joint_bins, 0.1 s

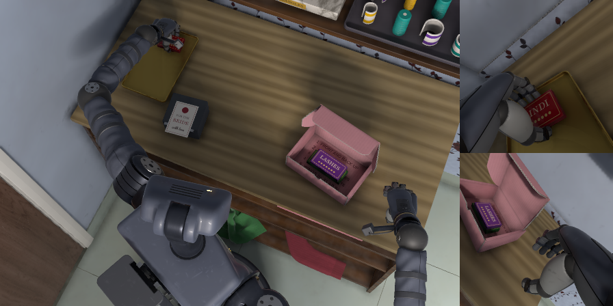R joints 66 65 -66 107 85 -48 -5, 554 -226 177, 12 12 -99, 71 69 17, 52, tips 15 13 124, 21 80 125, 4 81 125, -12 81 121, -28 83 109. L joints 33 74 -47 58 78 -31 11, 517 704 21, 6 3 -100, -88 -46 -7, 52, tips 15 -11 124, 21 -78 125, 4 -78 125, -13 -77 122, -28 -76 109. Torso joints 666. Base. Camera -53 -334 1749, 23 31 -92, 74 -67 -4

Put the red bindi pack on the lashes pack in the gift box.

128 128 128 128 128 128 128 140 128 128 128 128 128 128 128 128 128 128 128 128 128 128 128 128 128 128 128 128 128 128 95 128 128 128 128 129 128 128 128 128 128 128 128 128 128 128 128 128 128 128
